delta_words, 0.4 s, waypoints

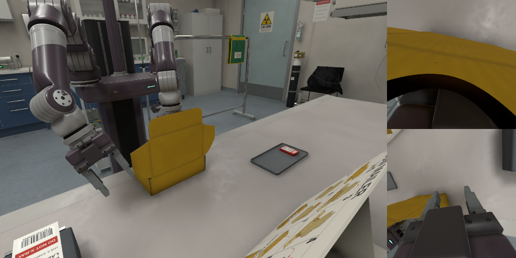R -198 306 407, 46 89 -1, -76 38 -52, 60. L -68 325 613, 6 100 -7, -80 1 -61, 39. Base. Camera 428, -1 39 92, 100 3 0

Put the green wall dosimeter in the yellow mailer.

R right 0 L left 21 down 1 near 15 tipnear 1 close 5
